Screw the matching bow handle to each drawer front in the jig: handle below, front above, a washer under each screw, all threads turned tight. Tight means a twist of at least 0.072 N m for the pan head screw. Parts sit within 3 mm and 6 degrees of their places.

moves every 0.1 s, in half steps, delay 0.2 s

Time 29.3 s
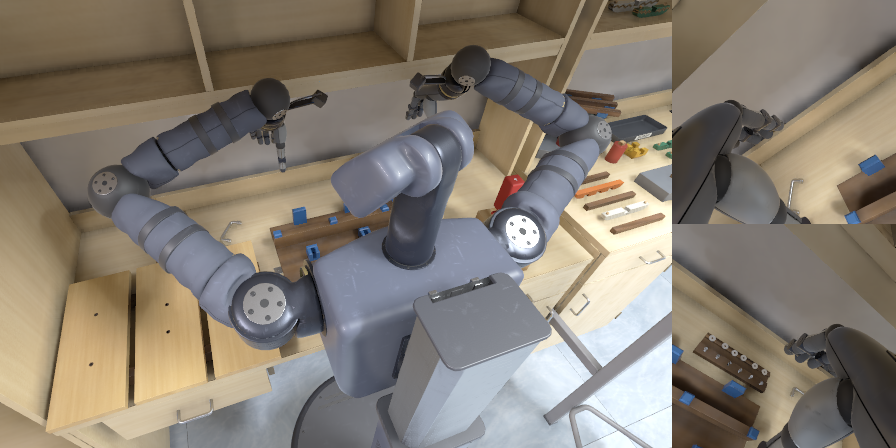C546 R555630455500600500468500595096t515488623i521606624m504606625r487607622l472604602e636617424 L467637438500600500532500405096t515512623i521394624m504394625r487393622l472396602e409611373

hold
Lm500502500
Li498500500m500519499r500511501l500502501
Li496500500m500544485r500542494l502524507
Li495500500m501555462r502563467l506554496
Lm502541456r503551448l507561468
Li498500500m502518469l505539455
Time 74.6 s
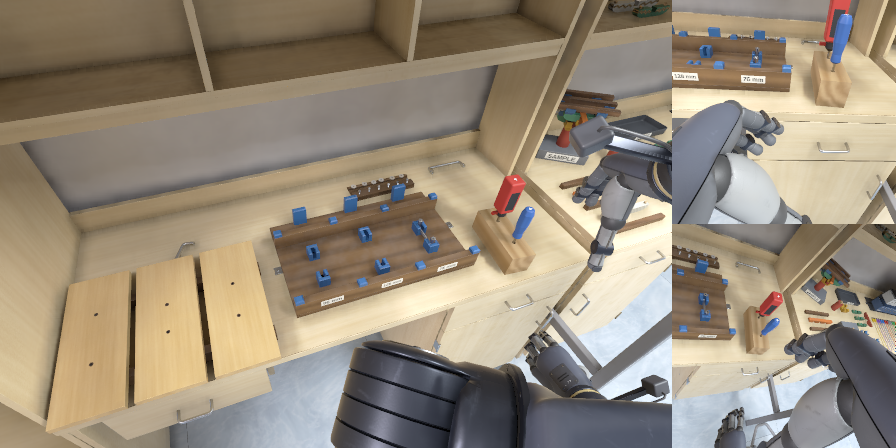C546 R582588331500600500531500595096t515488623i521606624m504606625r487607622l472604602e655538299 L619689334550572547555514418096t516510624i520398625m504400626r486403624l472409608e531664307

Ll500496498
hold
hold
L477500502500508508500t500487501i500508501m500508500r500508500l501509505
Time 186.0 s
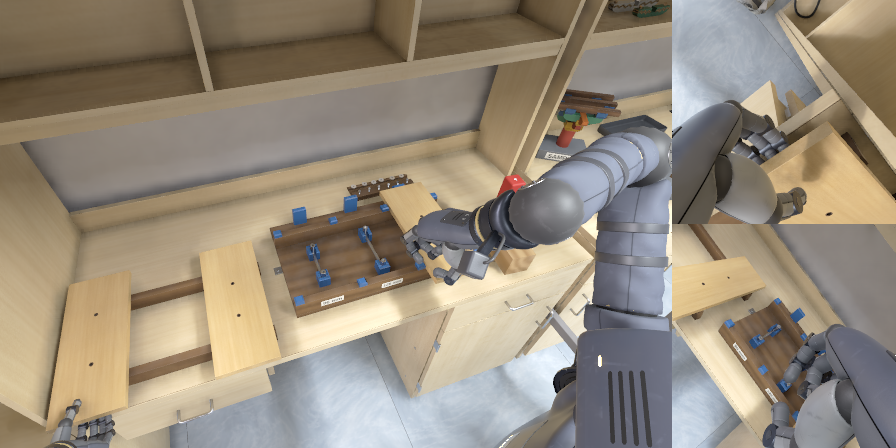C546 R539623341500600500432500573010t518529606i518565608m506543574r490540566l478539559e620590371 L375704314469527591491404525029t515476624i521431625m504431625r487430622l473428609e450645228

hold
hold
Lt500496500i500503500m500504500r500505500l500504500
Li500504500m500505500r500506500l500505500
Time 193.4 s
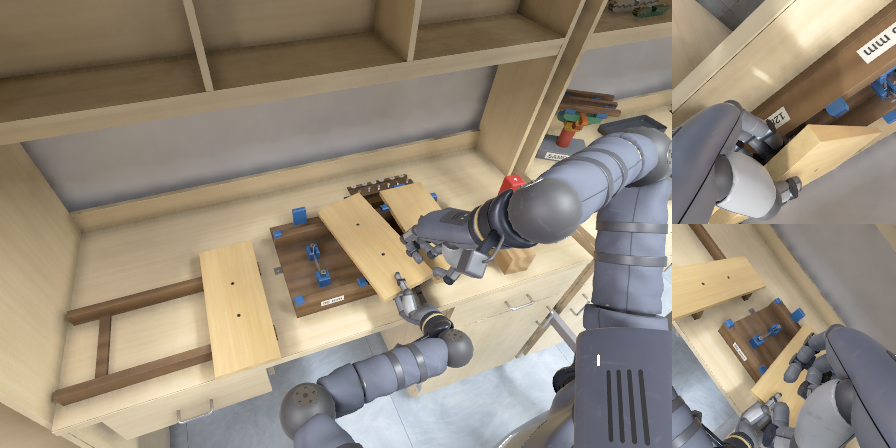C546 R539623341500600500432500573010t518529606i518565608m506543574r490540566l478539559e620591371 L540691385469473591509404474012t515464623i521437626m504438625r487441620l473439609e490673303

L493502504498520514500e475512478
L490506505498522514500e472518473
L494508505497520512500e478522475
L499512504496514507500e488516484
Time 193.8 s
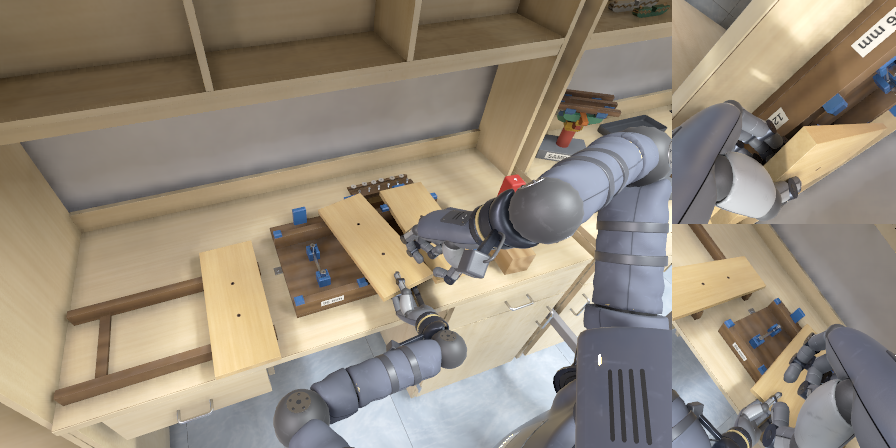C546 R539623341500600500432500573010t518529606i518565608m506543574r490540566l478539559e620590371 L539692385479474594512404476012t515464623i521437626m504437625r487441621l473439609e488674301

L499514502494506500500e496510493
L500518500491502495500
L500518500487500494500i499525490r501506498
L499518502483500493500e504504501
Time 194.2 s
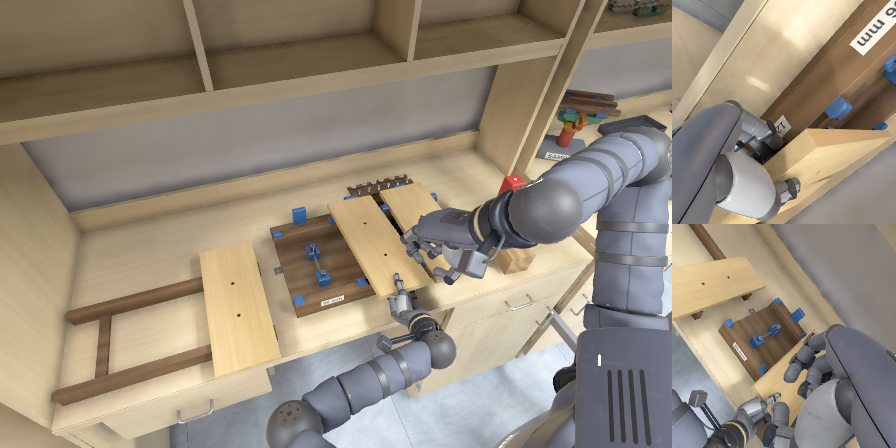C546 R539623341500600500432500573010t518529606i518565608m506543574r490540566l478539559e620590371 L539695386487479597513403481011t513464623i521438626m504438625r487439621l473439609e485677297

L499516502483500493500e505512497
L498512506487500494500t506465482i499524489r501509497l500501500e507518496
L495510509e507514498
L494510515e506510500
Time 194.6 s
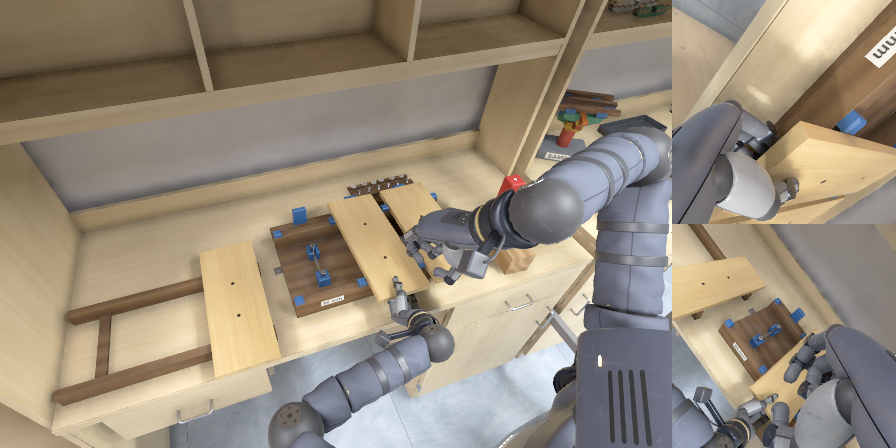C546 R539623341500600500432500573010t518529606i518565608m506543574r490540566l478539559e620590371 L539699387486490599509401491010t513464623i521439626m504438625r487439621l473439609e485678297

L492508519496500499500t504472488i498517493m500507497r500506498e506504502
L494504513t501490497i498506498m500502499r500502499
Lt499501500i499499500m500499500r500498500l500499500
Lt499501499i500497500m500497500r500497500l500497500
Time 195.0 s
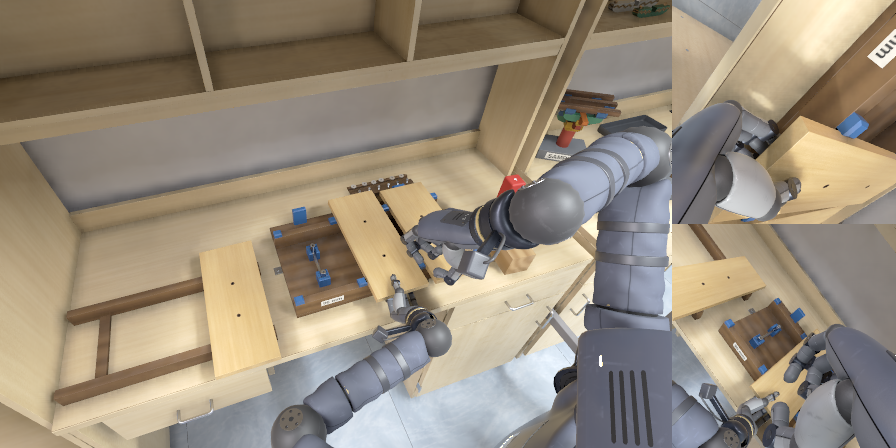C546 R539623341500600500432500573010t518529606i518565608m506543574r490540566l478539559e620590371 L538700389486493599507400494010t514465624i523440625m504439625r487440621l473440609e486681296

Lt500502499i500496500m500496500r500496500l500495500
Lt500502499i500493501m500495500r500495500l500495500
Lt501507500i500488501m500493500r500493500l500492500
Lt502508501i499487502m500496501l500493500
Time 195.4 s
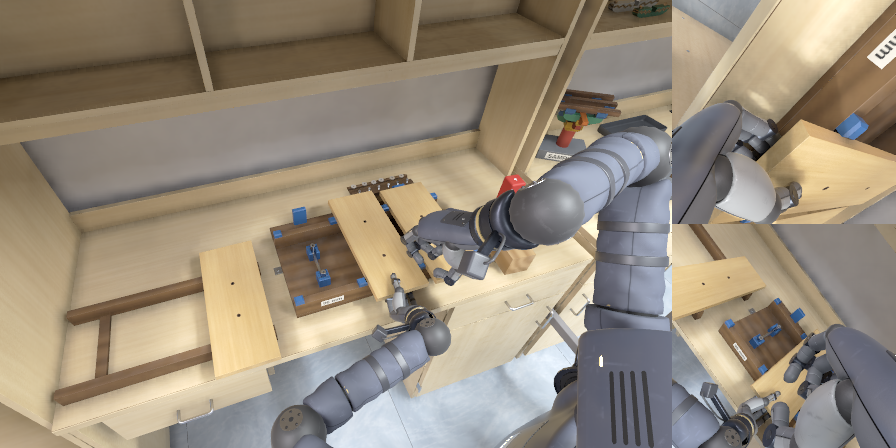C546 R539623341500600500432500573010t518529606i518565608m506543574r490540566l478539559e620590371 L538700389486494599507400495017t513470623i522440624m504435625r487436621l473435609e486681296

Lt502506501i499486502
Lt501502500i499486502
Lt500499500i499486502
Li500487502
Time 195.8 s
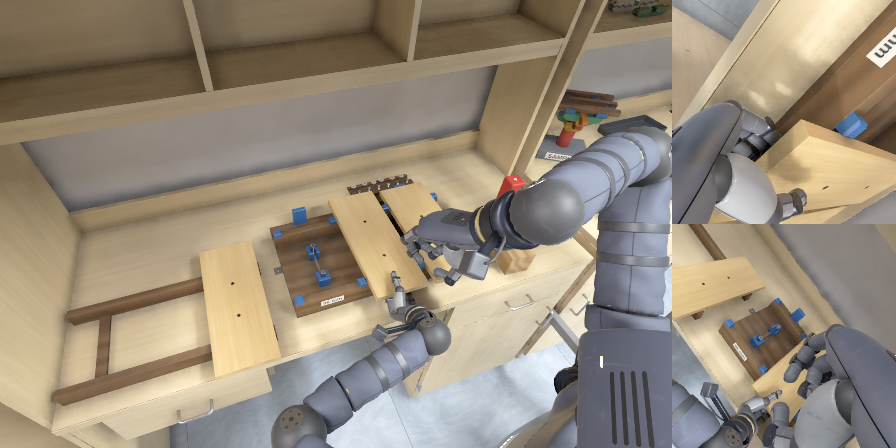C546 R539623341500600500432500573010t518529606i518565608m506543574r490540566l478539559e620590371 L538700389486494599507400495028t515477624i521435624m504431626r487430621l473429609e486680297

Li500488502
Li500488502
hold
Lt500496500i501495502m500505499r500503500l500504501
L496502505t500495500i501500501m500506499r500504500l500505501
L497498503i501502501r500504500
Lt500496500i501503500m500504500r500504500l500505500
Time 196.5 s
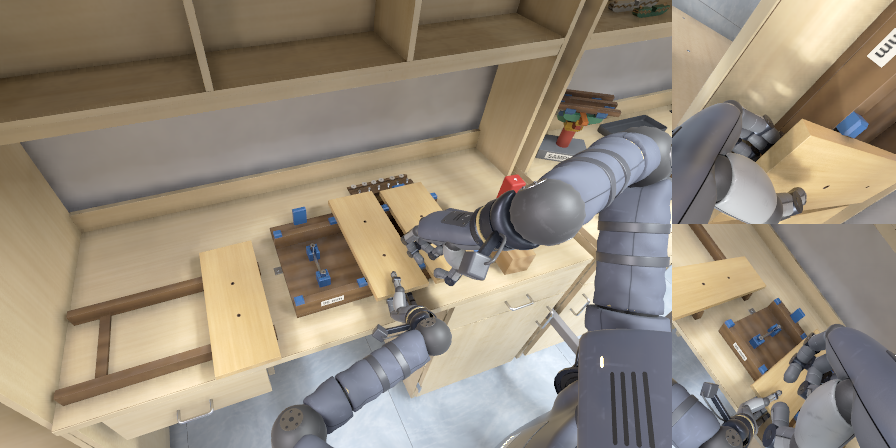C546 R539623340500600500432500573010t518529606i518565608m506543574r490540566l478539559e620590371 L538700389486494599507400495026t515474624i520431625m504434625r487432621l473430609e486680297

L496496505504498501500t500496500i500504500m500504500r500504500l499506500
L498490501511498505500i500505500m500504500r500504500l499506500
L498484499521500508500t500496500m500504500r500504500l500506500
L501480496525498507500t500496500i500505500m500501500r500504500l500506500
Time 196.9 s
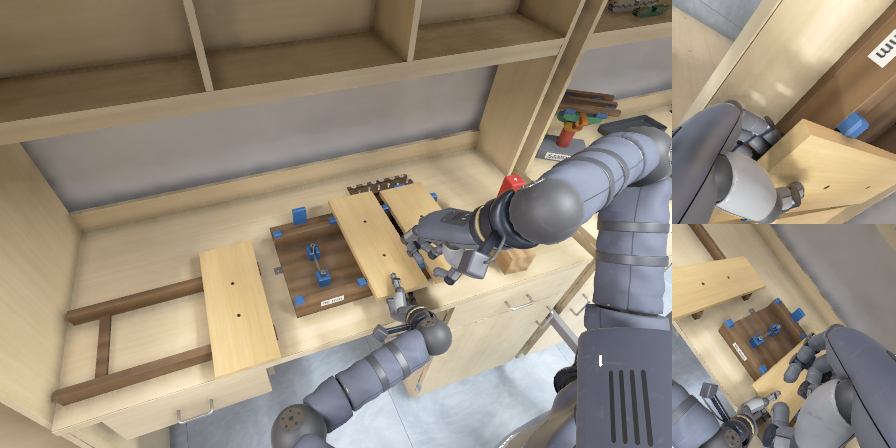C546 R539623341500600500432500573010t518529606i518565608m506543574r490540566l478539559e620590371 L539700389486494599507400495019t515469624i521433625m504438625r487436621l473436610e486680297

L505478491524496505500t500501500i500505500r500499500l500506500
L508472486517490499500i500505500m500500499l500505499e517526499
L509470482512482493500t501491497i500504498m500504498r500501500l501499499e530540498
L511470482511480491500t503473491i500511496m500509497r501502499l500497500e536534504
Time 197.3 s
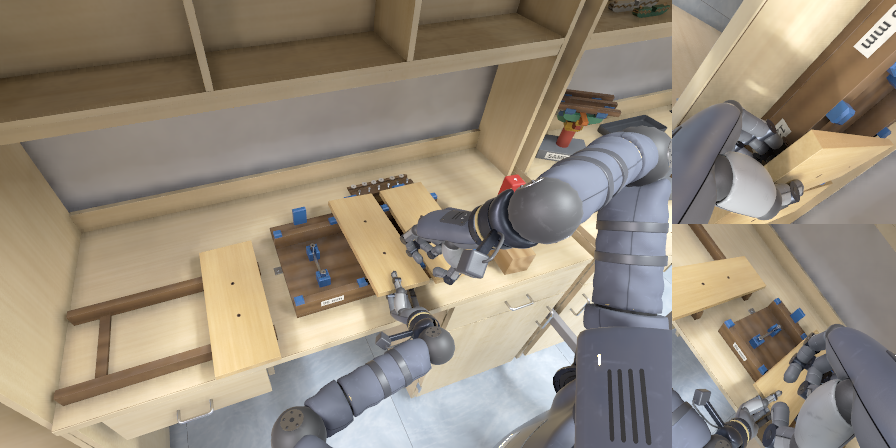C546 R539623341500600500432500573010t518529606i518565608m506543574r490540566l478539559e620590371 L539696388485478596512403480015t515468625i521438626m504438626r487439622l472443610e486682296

L511472484509482490500t505460481i499519492m501512495r501504499
L505480489508488494500t504460479i499523490m501515494r501506498l500502500
L502490494507494498500t503463480m501516493l500502499
Lt503464481i500525489
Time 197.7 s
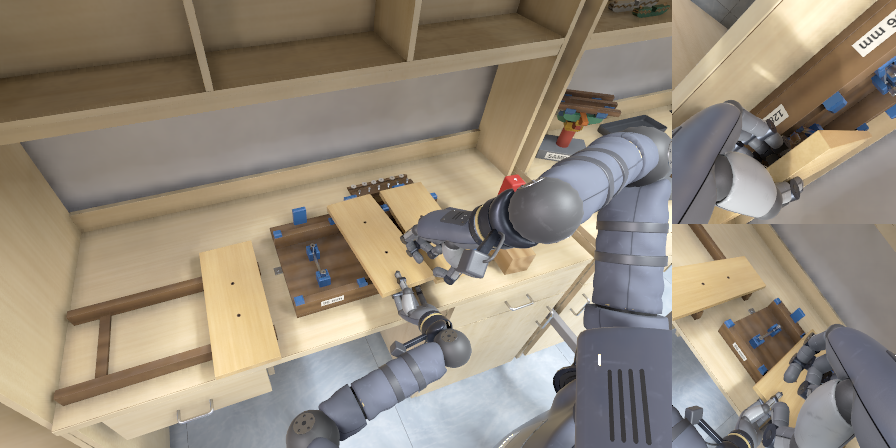C546 R539623341500600500432500573010t518529606i518565608m506543574r490540566l478539559e620590371 L540690384472474592509404475013t517464624i521436626m504437626r488438621l472442610e493688297

Lt502465481i499526489l500499500
hold
Li493524490l500501500
L500496500
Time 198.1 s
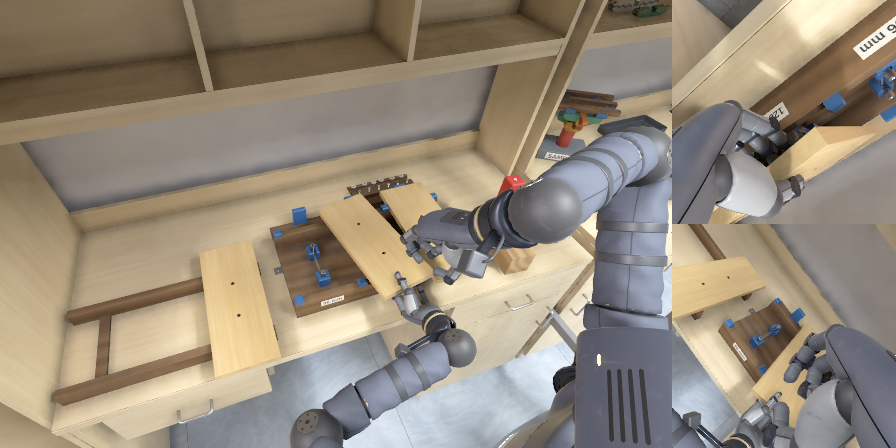C546 R539623341500600500432500573010t518529606i518565608m506543574r490540566l478539559e620590371 L540689384469473591508404475012t519464624i526437626m504437626r488440621l473443609e494688297

hold
Lt500464481i494526489l500499500
hold
hold
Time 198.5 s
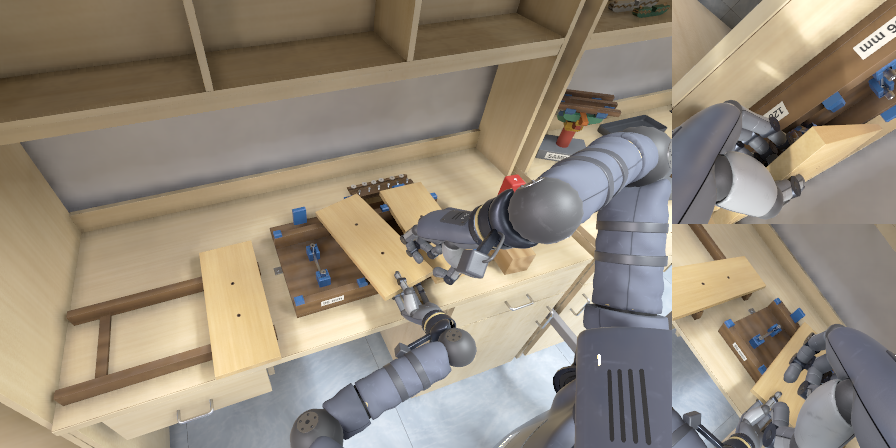C546 R539623341500600500432500573010t518529606i518565608m506543574r490540566l478539559e620590371 L540689384469473591508404475012t519464624i526436626m504437626r488440621l473444609e494688297

L500494500
hold
Lt499465481l500501500
hold
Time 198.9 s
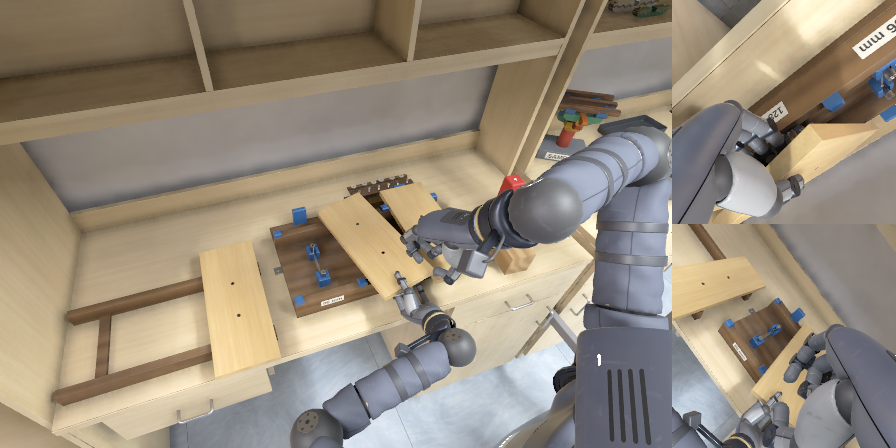C546 R539623341500600500432500573010t518529606i518565608m506543574r490540566l478539559e620590371 L540689384469473591508404475012t518463624i523436626m503437626r488441621l473443609e494688297

hold
L498504501504508509500
L494510505504516516500
L491514508503520520500
L493516508501520517500
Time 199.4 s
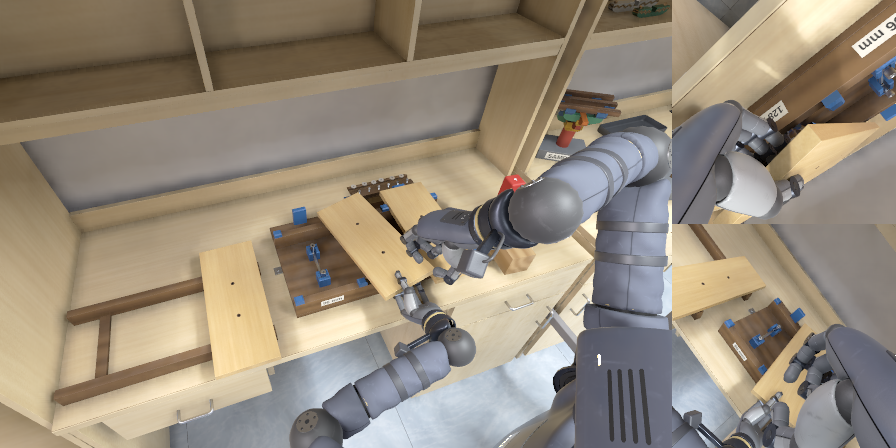C546 R539623341500600500432500573010t518529606i518565608m506543574r490540566l478539559e620590371 L540689384473473592511404475012t518463624i523436626m503437626r488441621l473444609e491687296

L496516505500516513500
L497516503500508506500
L499514502498502501500t498465482m502516493l500499500
L500514500496502499500
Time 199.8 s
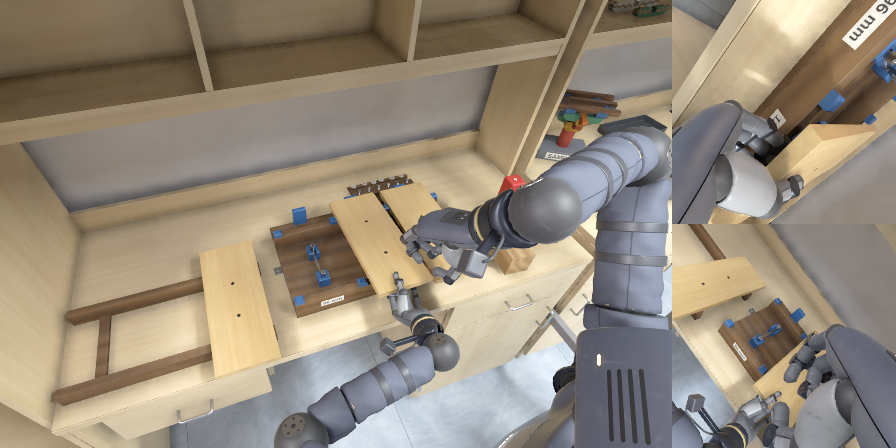C546 R539623341500600500432500573010t518529606i518565608m506543574r490540566l478539559e620590371 L539693386488473596517404475012t518463624i522436626m503437626r488441621l473444609e486685294

L500514500492502498500
L498516499488500497500
L499516502487500496500l500501500
L499516502487500496500
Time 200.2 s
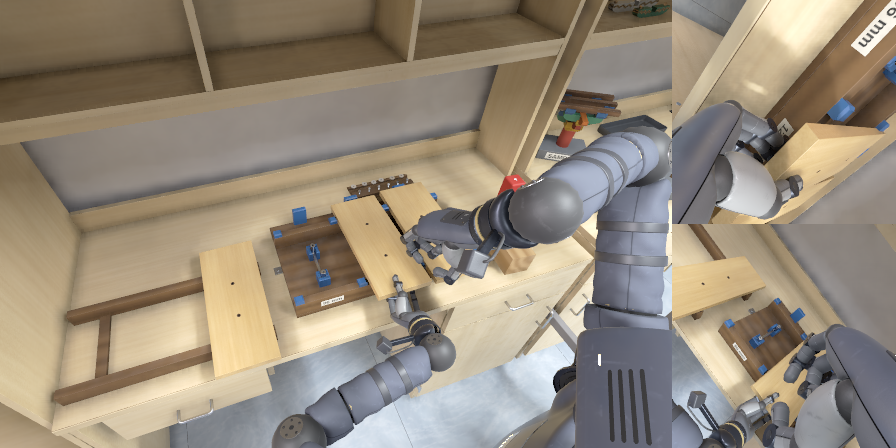C546 R539623341500600500432500573010t518529606i518565608m506543574r490540566l478539559e620590371 L539697386488479597515403480011t517463624i522436626m505438626r488441621l473443609e486685294

L498510508490500497500
L497504512
L496500515
L496500515496500499500t500473488i498519493m499510496r500503499
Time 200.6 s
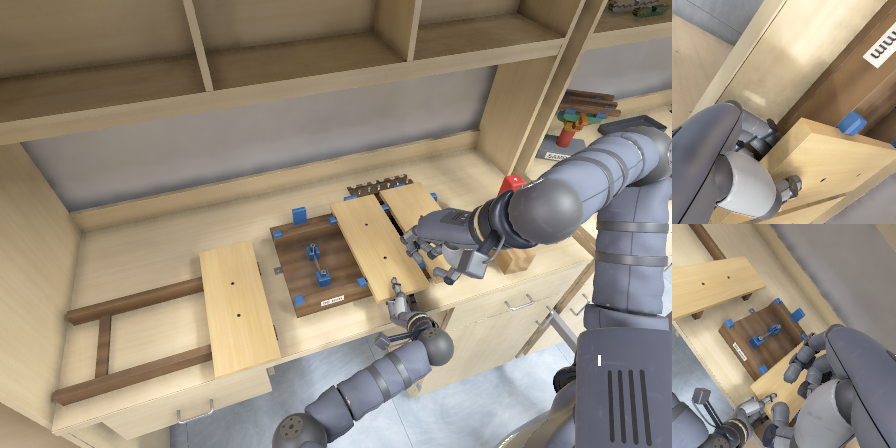C546 R539623341500600500432500573010t518529606i518565608m506543574r490540566l478539559e620590371 L539700387488488599512401490010t515463624i522438625m505439625r488441621l473443609e487685295

L499500512t500490497i499507498m500504499r500501500
Lt500501500i500499500m500499500r500499500l500499500
Lt500502500i501497500m501497500r500497500l500497500
Lt500502499i501495500m501496500r500496500l500496500
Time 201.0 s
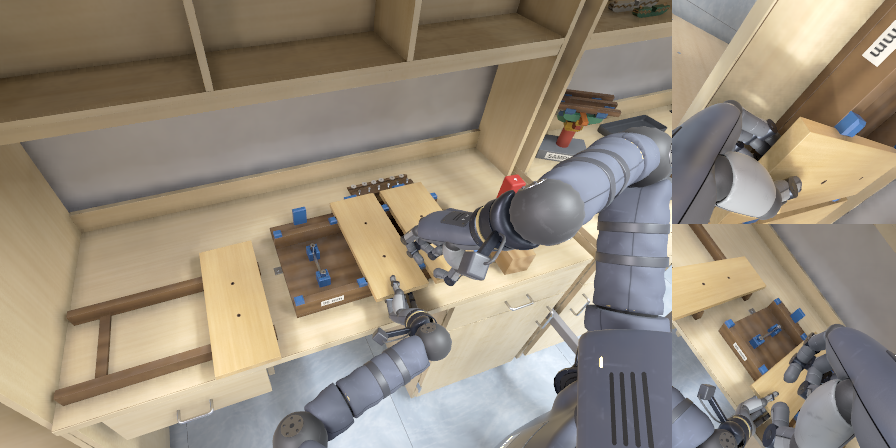C546 R539623340500600500432500573010t518529606i518565608m506543574r490540566l478539559e620590371 L538700388488490599512401491011t515464624i522438625m505439625r488441621l473443609e487684295

Lt500502499i500494501m501495500r500495500l500495500
Lt500509500i499489501m499494500r500493501l499489500
Li499487502r500494501l500489500
Lt500506501i499486502
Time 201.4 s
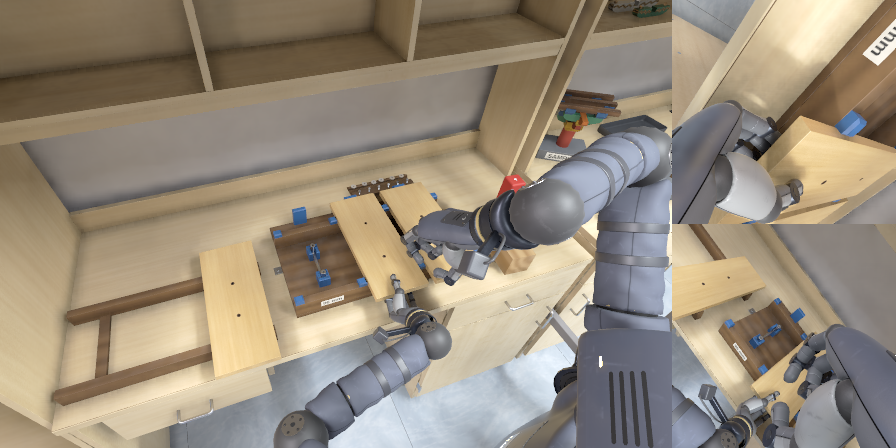C546 R539623341500600500432500573010t518529606i518565608m506543574r490540566l478539559e620590371 L538700389488490599512401492016t515468624i522437624m506435625r488437621l473439609e487684295

Li499486502m499499500r500498500
Li499486502
Li499486502
hold
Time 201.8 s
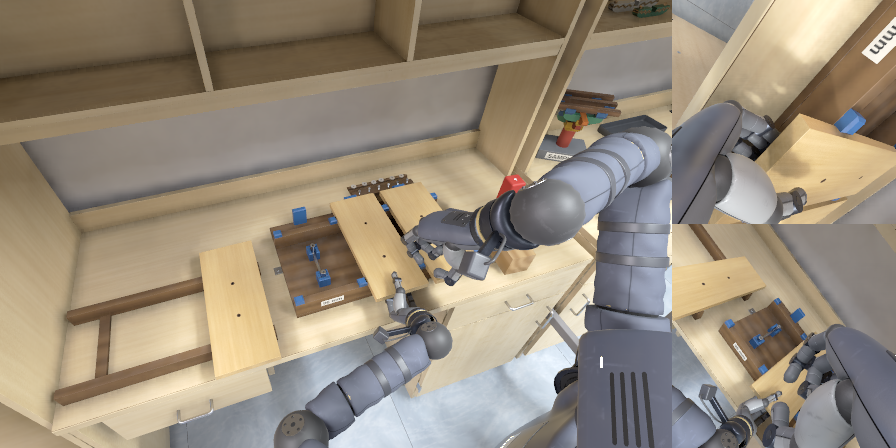C546 R539623340500600500432500573010t518529606i518565608m506543574r490540566l478539559e620590371 L539700389488490599512401491029t515476624i520432624m504431625r488431622l473429609e487684295

L496504507i500486502
hold
L496504505i501486501
L502502486
L510500465i502488501
L520498439i501503500
L520496425i500512500
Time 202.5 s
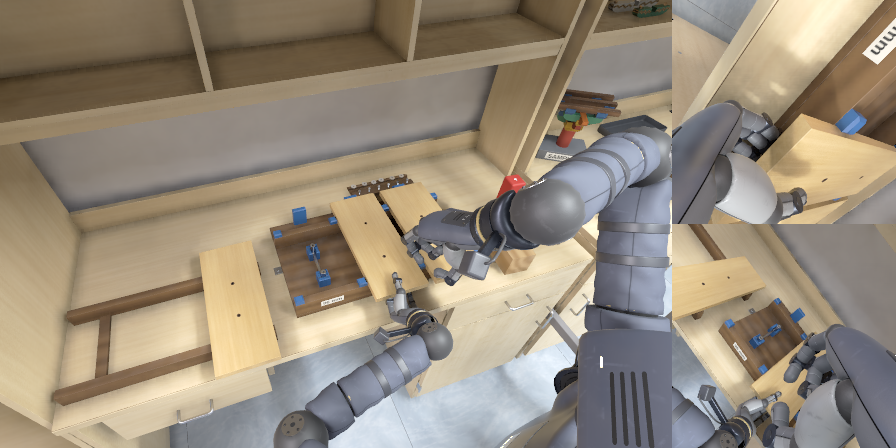C546 R539623341500600500432500573010t518529606i518565608m506543574r490540566l478539559e620590371 L539700387488490599512401492035t515476624i520420626m504431625r488430622l473429609e487684295

L494498421498496499500i500513500
L459498426495494496500i500508499
L423500434492494493500
L403500440490494493500
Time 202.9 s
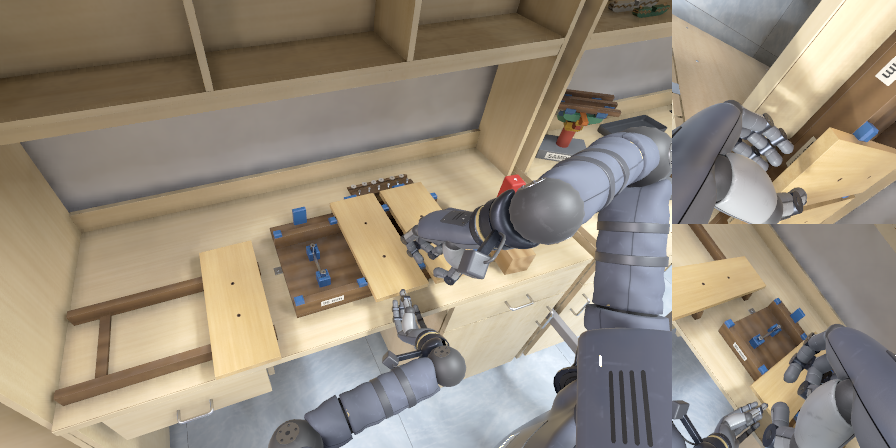C546 R539623341499600500432500573010t518529606i518565608m506543574r490540566l478539559e620590371 L541699373487490599512401492032t515476624i521427626m504431625r488430622l473429609e484686291

L396498443489492495500e426486412
L396498443489492495500
L396500443487492494500
L396500443487492494500
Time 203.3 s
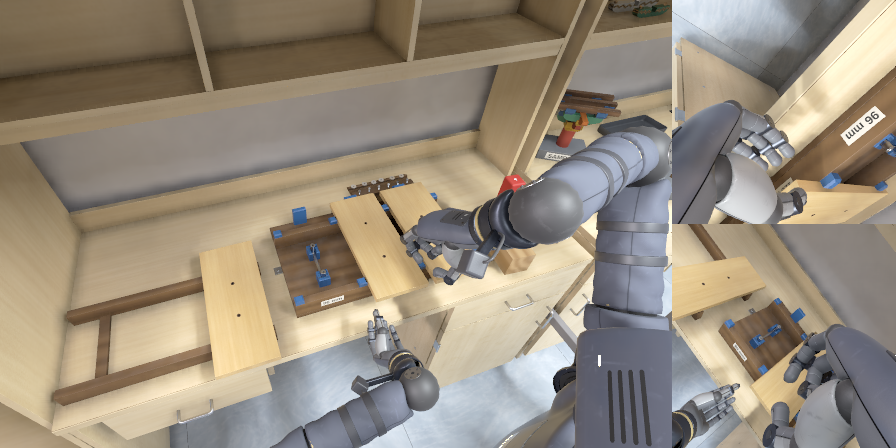C546 R539623341500600500432500573010t518529606i518565608m506543574r490540566l478539559e620590371 L523699360482498598507400499030t515476624i521431625m504431625r488430622l473429609e469684275

L398500443489492495500
L398498443490492493500
L397498445490492493500
L398500443489492495500
